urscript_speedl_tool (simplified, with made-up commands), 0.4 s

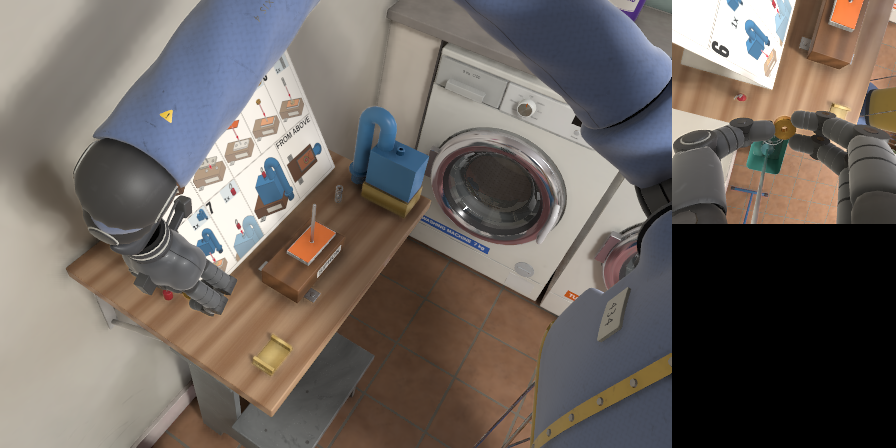R -159 713 471, 15 96 24, 93 -5 -35, 16, tips 0 -22 158, 15 17 160, -15 17 160. Camera 828, 6 75 66, 100 -8 0

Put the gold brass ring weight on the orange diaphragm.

speedl(in_tool([0.153, 0.150, -0.029, 0.04, -0.30, 0.18]), a=5)
rq_move(252)
set_thumb([0.000, 0.000, 0.000])
set_index([0.000, 0.000, 0.000])
set_middle([0.000, 0.000, 0.000])
